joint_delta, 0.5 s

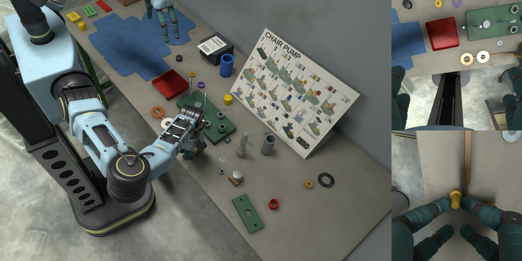R joints -19 96 -1 125 83 -71 29, 352 -359 38, 0 0 -100, 99 15 0, 9, tips 19 -14 130, 19 12 130, -19 11 130, -19 -11 130. L joints 134 -1 -101 67 -45 98 -23, 406 -64 375, 0 0 -100, 0 -100 0, 112, tips 19 66 131, 19 -66 131, -19 -66 131, -19 66 131. Torso joints 677. Base. Camera 103 -843 999, 27 49 -83, 88 -48 0

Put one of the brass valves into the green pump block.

R451575601484593499488491t500507497i500490496m500490496r500510496 L500500500499500500499500
